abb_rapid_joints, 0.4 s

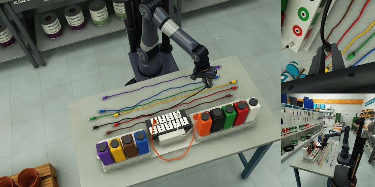R joints -30 13 92 3 56 69, 440 232 147, 26 21 -94, -61 -72 -33, 15. Torso joints 378. Base. Camera 1222 -237 1443, -55 7 -83, 27 96 -10
MoveAbsJ [-29.9,13.3,91.7,3.4,55.8,69.1], vmax, fine, tool0;
g_MoveTo 15.2;
Set_torso [378.1];
Set_base [0.0,0.0,0.0];

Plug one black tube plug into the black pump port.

MoveAbsJ [-30.9,11.0,95.6,-14.3,48.2,59.9], vmax, fine, tool0;
g_MoveTo 0.0;
